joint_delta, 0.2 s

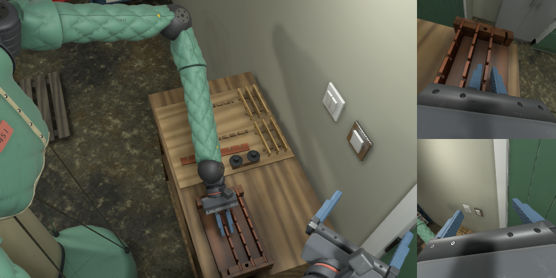R joints 44 32 -3 104 -100 66 -25, 879 -307 691, 65 75 -12, 76 -65 7, 110. L joints 69 32 -115 100 26 -8 -140, 684 -64 57, 24 -76 -60, -96 -30 0, 20. Torso joints 889. Camera 611 -566 1285, 1 58 -81, 100 -2 0

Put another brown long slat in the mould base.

L501500500501501499501504
